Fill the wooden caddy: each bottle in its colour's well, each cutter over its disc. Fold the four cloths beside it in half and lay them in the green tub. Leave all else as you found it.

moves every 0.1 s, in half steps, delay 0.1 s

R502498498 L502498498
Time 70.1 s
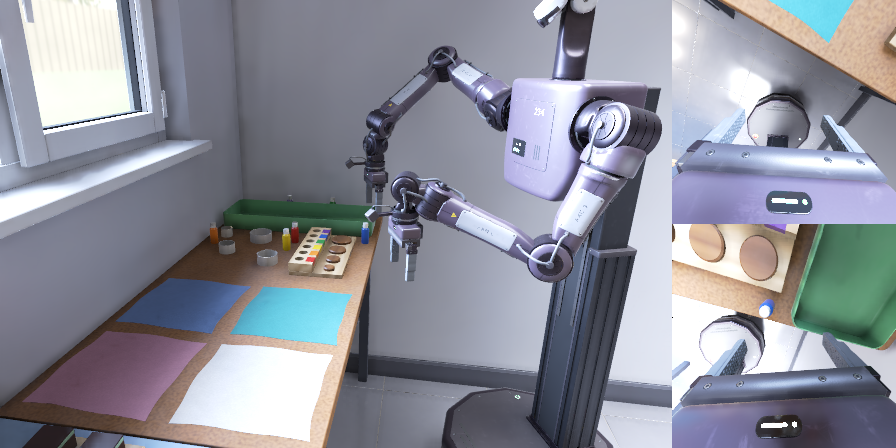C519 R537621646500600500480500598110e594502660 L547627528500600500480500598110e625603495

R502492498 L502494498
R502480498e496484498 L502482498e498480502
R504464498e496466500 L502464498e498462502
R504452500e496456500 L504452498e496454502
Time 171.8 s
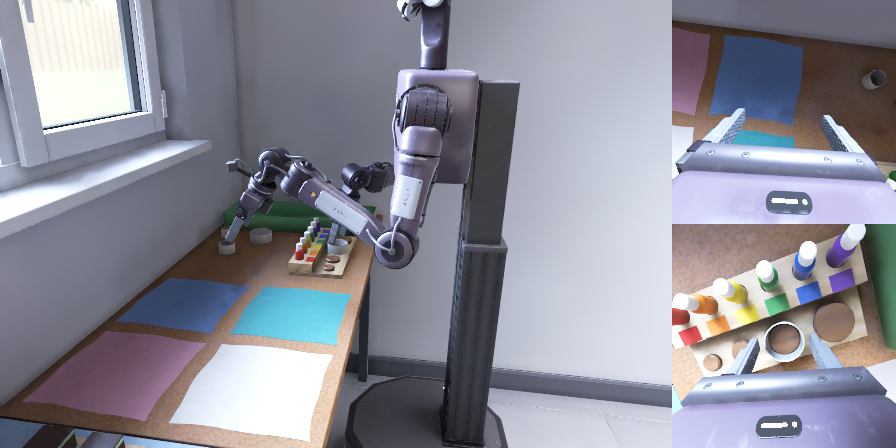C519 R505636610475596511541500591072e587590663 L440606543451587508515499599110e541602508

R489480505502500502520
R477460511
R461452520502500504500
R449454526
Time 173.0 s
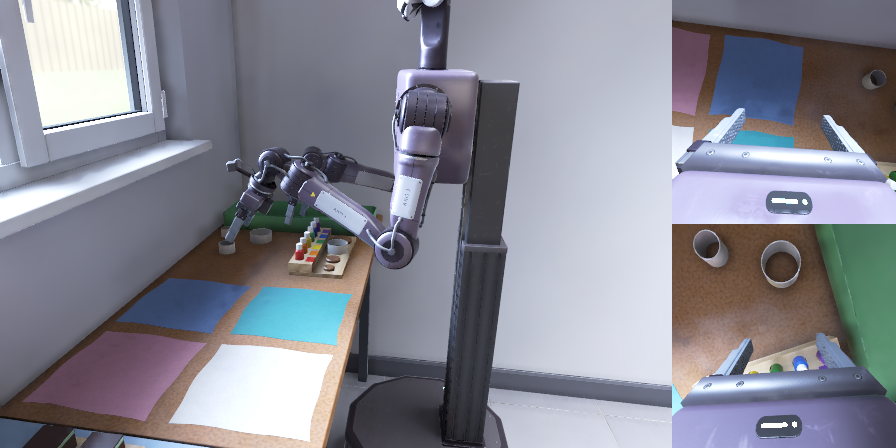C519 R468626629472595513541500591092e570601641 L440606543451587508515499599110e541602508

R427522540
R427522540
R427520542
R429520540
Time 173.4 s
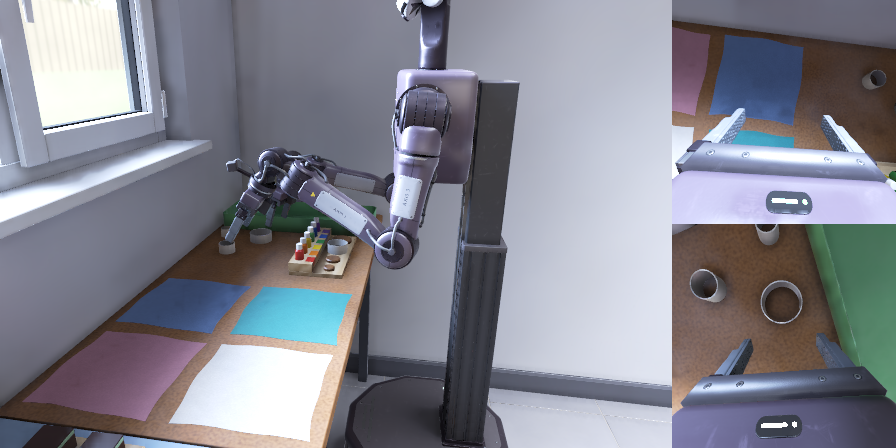C519 R451631638472595513541500591092e556601635 L440606543451587508515499599110e541602508

R444516530
R463510520
R483502510
hold
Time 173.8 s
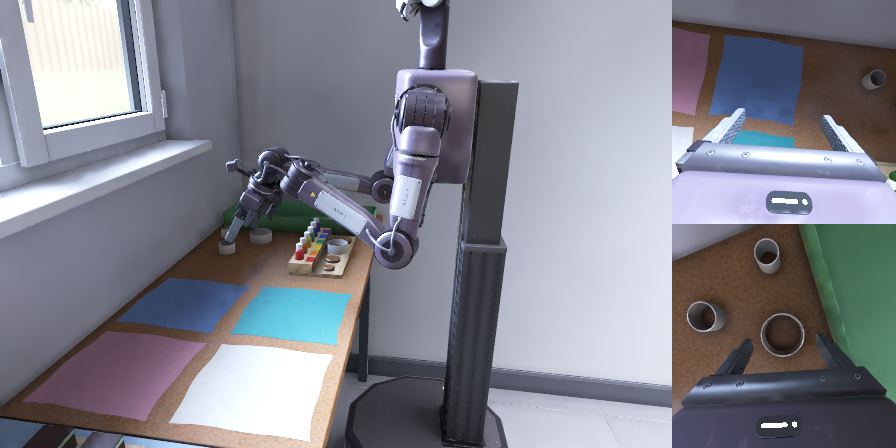C519 R440635643472595513541500591092e545598633 L440606543451587508515499599110e541602508

hold
hold
R498510502
R496520502
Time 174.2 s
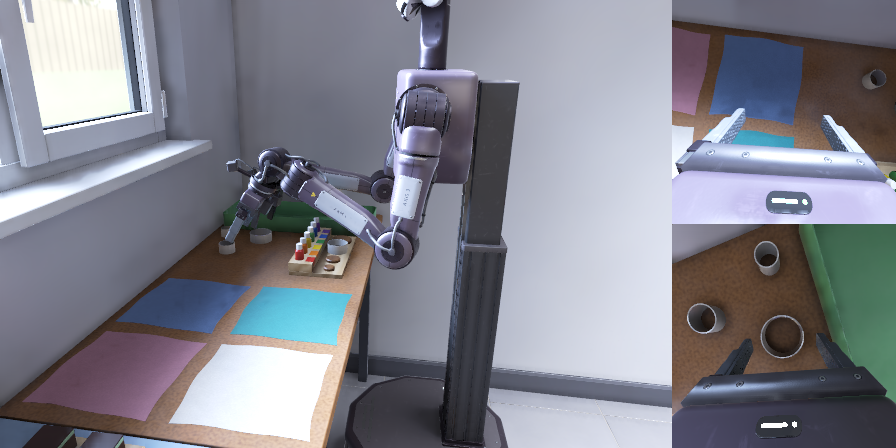C519 R440635644472595513541500591092e545598633 L440606542451587508515499599110e541602508

R494528501
R492532501
R496534500
R500534500
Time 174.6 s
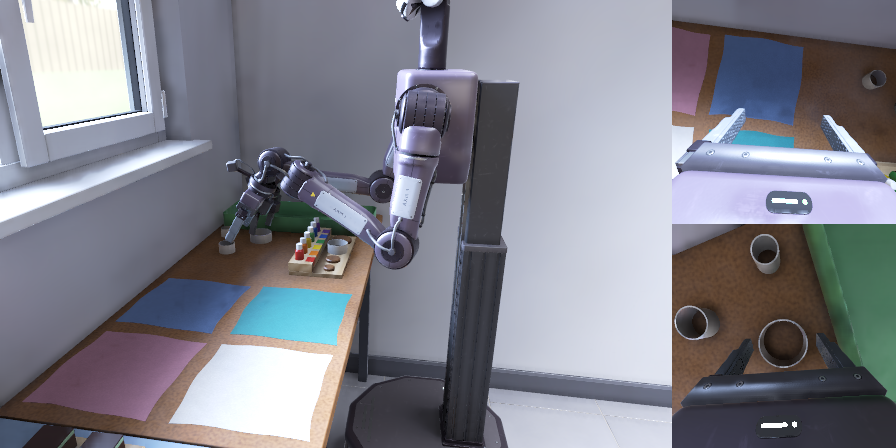C519 R438641644472595513541500591092e544598632 L440606543451587508515499599110e541602508

R502528498
R504518498
R504508498
R502502500
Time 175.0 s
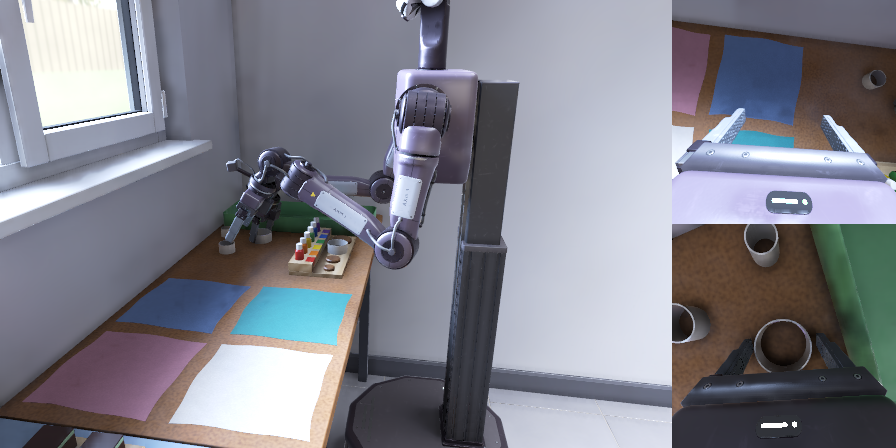C519 R438647644472595513542500591092e544598631 L440606543451587508515499599110e541602508

hold
hold
R502498498500500500497
hold
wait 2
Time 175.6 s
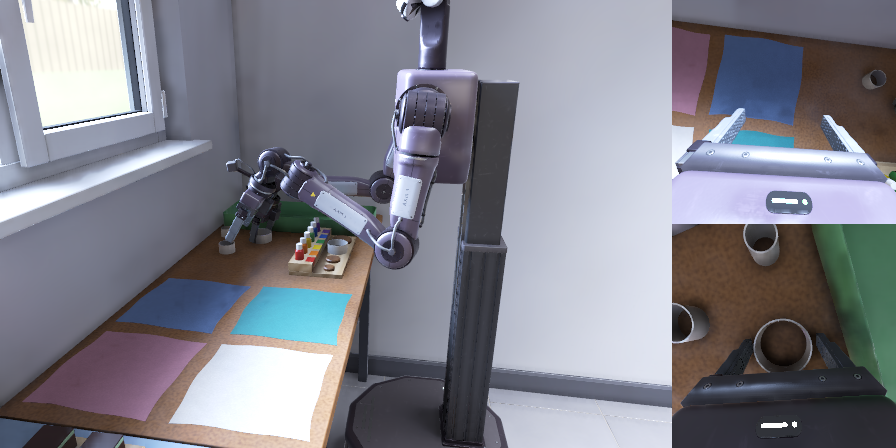C519 R438648644472595513541500591092e544598631 L440606543451587508515499599110e541602508

R502498500
R502498500500500500497
hold
R502498500500500500497
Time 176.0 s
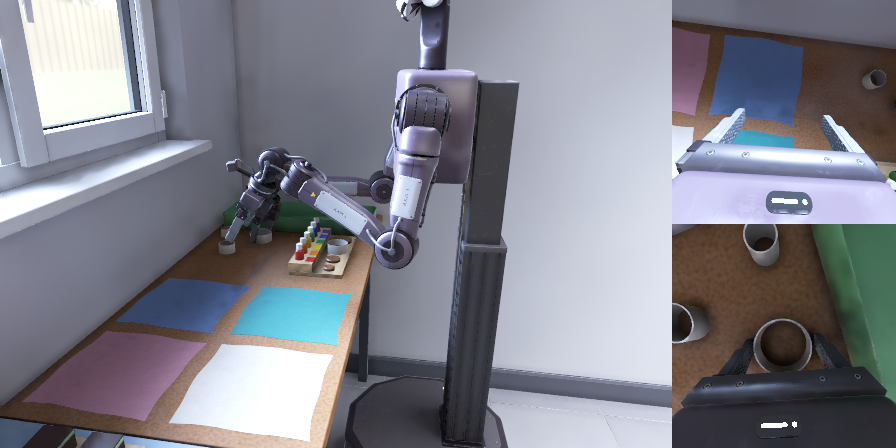C519 R438647644472595513542500591086e544598631 L440606543451587508515499599110e541602508

hold
R502498500500498500497
hold
R502498498500500500497
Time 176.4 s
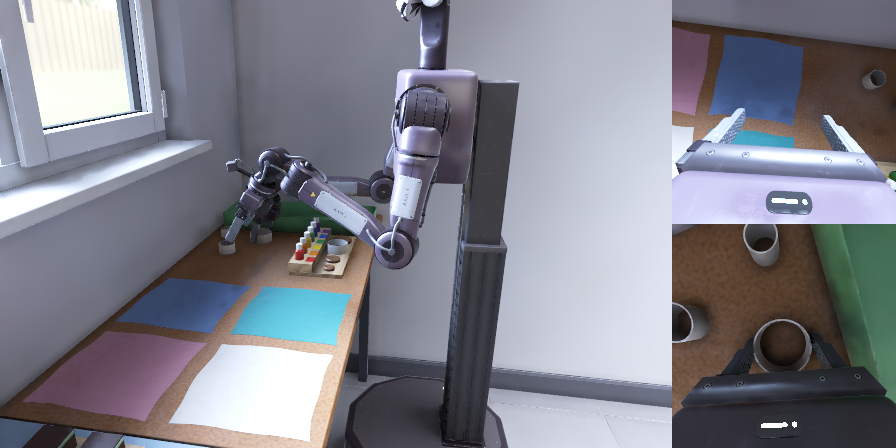C519 R438647644472595513541500591080e544598631 L440606543451587508515499599110e541602508

hold
R500498500500500500497
hold
R502498498500500502497
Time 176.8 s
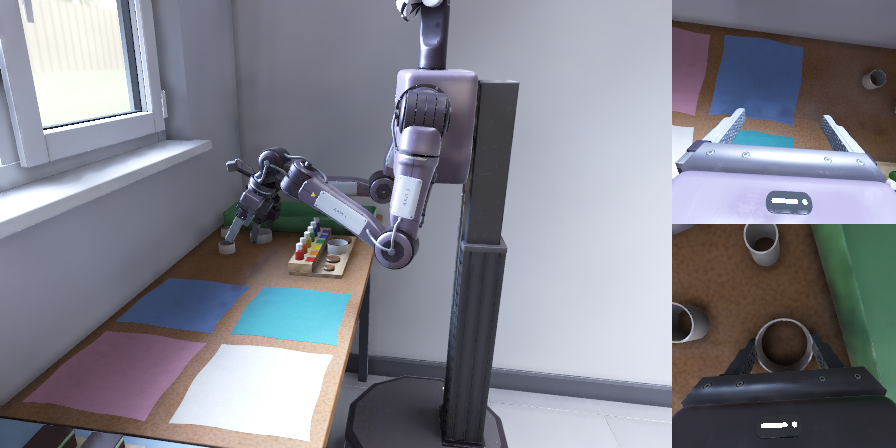C519 R438647644472595513541500591075e544598631 L440606543451587508515499599110e541602508

hold
R502498500500500500497
R502498500500500500497
R502498500500500500497
